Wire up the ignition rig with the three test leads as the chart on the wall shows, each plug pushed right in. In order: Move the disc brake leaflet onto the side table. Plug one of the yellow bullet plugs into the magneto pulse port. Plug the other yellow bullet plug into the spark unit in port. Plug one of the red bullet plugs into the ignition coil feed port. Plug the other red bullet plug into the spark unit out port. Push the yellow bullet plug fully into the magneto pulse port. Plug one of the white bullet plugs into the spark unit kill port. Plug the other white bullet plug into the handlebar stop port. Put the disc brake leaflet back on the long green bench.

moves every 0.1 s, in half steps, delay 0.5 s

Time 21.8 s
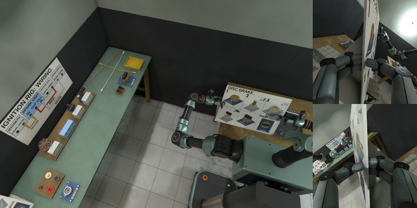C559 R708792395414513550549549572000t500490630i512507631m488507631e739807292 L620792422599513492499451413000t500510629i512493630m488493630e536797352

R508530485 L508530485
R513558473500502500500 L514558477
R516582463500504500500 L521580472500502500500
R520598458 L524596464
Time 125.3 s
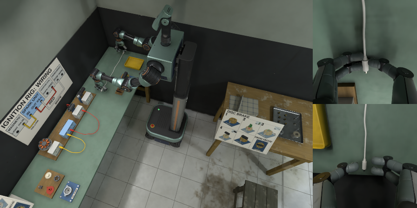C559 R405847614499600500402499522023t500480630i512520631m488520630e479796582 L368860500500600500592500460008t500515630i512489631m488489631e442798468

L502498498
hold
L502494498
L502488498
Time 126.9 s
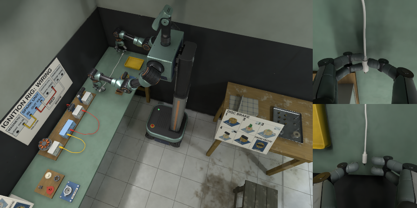C559 R405847614499600500402500522023t500480630i512520631m488520630e479796582 L367854495500600500592500460006t500513629i512491630m488490630e441798465

R502534496
R502542496
R502544496
R500532498500498500500
R500520498
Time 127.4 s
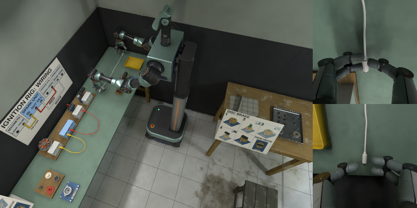C559 R405850614500600500402500522023t500480630i512520631m488520630e479796582 L367854495500600500592500460006t500513629i512491630m488490630e441798465

R502508498
hold
hold
Rt500504500i500496500m500496500
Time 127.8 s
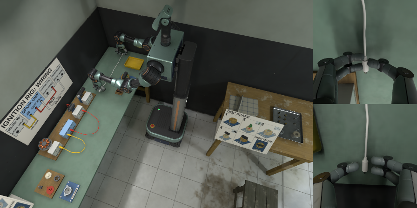C559 R405859614500600500402500521023t500480630i512520631m488520630e478796581 L367854495500600500592500460006t500513629i512491630m488490630e441798465

Rt500505500i500495500m500495500 L502498498
R502500498i500495500
Rt500503500i500495500m500495500
Rt500503500i500495500m500495500
Ri500495500m500495500
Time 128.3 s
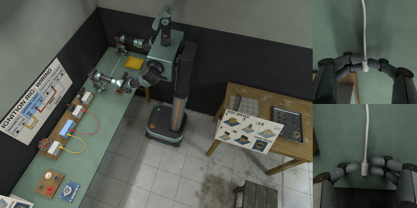C559 R405860614500600500402500521023t500480630i512520631m488520630e478796581 L367854495500600500592500460006t500513629i512491630m488490630e441798465

Rt500503500i500495500m500495500
Rt500499500i500499500m500499500
Rt500504497i500496498m500496498
Rt500509495i500493496m500493496
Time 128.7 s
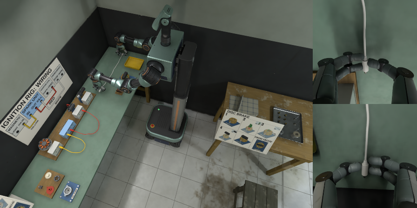C559 R405860614500600500402500521012t500485630i512514631m488514630e478796581 L367854495500600500592500460006t500513629i512491630m488490630e441798465

Rt500512493i500490495m500490495
Ri500491495
hold
hold
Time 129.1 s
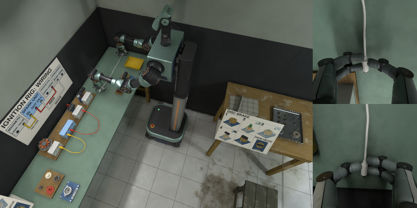C559 R405860614500600500402500521009t500485630i512511631m488511631e478796581 L367854495500600500592500460006t500513629i512491630m488490630e441798465

Rt500511494
hold
R502496498
R502492498
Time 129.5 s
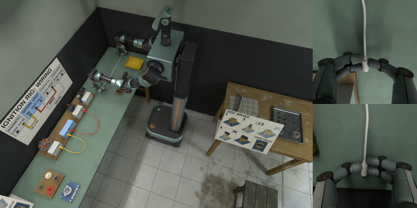C559 R405860614500600500402500521006t500487629i512509630m488510630e478796581 L367854495500600500592500460006t500513629i512491630m488490630e441798465

R502484498 L502494498
R500464496 L504480502
R499440492 L505460507
R497414486 L505434511
R496398481502498500500 L505416515498504500500
R490404475502486504500 L499418514496516504500
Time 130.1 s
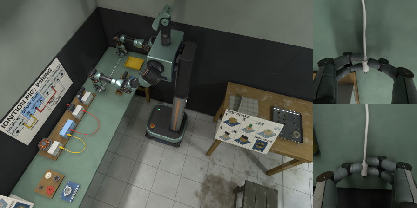C559 R405859614500600500402500521006t500487629i512509630m488510630e479796581 L367853495500600500592500460006t500513629i512491630m488490630e441798465

R485416466501474510500 L491426513493532507500
R482438462502458518500 L479444510489550509500
R476452455504446524500 L469454507485566513500
R473464453503440526500 L467462505484572515500
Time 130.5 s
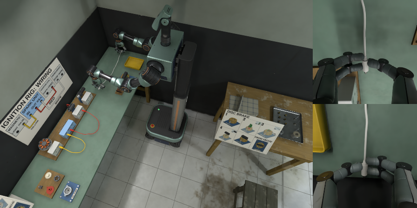C559 R404843611499600500402499521006t500488629i512509630m488510630e478796581 L367842497500600500591500459006t500513629i512491630m488490630e440797468

R471464453503438528500 L465462505484576517500
R473464453503438528500 L466464503484576517500
R472464455503438528500 L465464505484576518500
R474466455503438526500 L465464505484574518500
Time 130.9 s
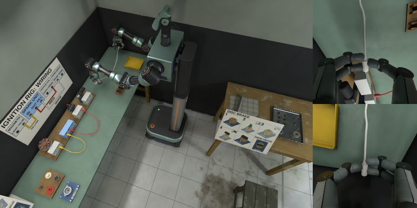C559 R399828602485599500402485487006t500488629i512509630m488510630e478797577 L362828500490599493568502427006t500513629i512491630m488490630e438792472

R474466457503438526500 L466466503482574516500
R474466457503440526500 L466466503484572515500
R474468461502446524500 L468468501486568515500
R481474468500458518500 L476476500489552513500
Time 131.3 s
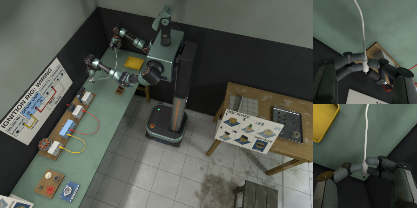C559 R393822594469595493419469450006t500488629i512509630m488510630e480800574 L354822501476597492526498403006t500513629i512491630m488490630e438791475

R488482479501472514500 L486482499491534509500
R495490489501486508500 L496490500496516504500
L500494500500506502500
hold
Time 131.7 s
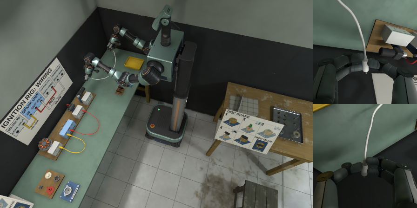C559 R387815585458588479453459422006t500488629i512509630m488510630e479799574 L347815502462593497476487404006t500513629i512491630m488490630e437790474

hold
hold
hold
B500503500
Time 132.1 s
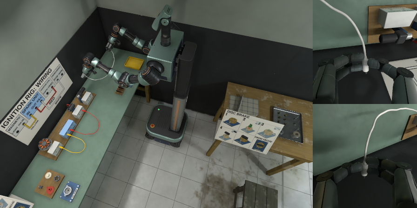C559 R385813582455585474467457416006t500488629i512509630m488510630e478799574 L344813502458591500461482409006t500513629i512491630m488490630e437790473

B500510500
R502498498 B499520500
B499531500
B499541500
B499550500
B499557500
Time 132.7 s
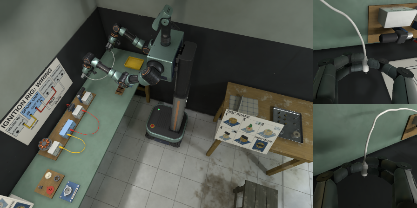C559 R385813582455585473467457416006t500488629i512509630m488510630e478799573 L344813501458591500462482409006t500513629i512491630m488490630e436790472

B498563500
B498568500
B498569500
B498570501
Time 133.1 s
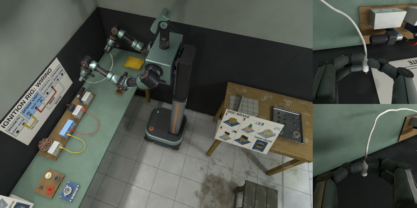C559 R381813569455585473467457416006t500488629i512509630m488510630e473799557 L340813489458591500462482409006t500513629i512491630m488490630e432791456

B498569501
B499567500
B499562500
B499558500
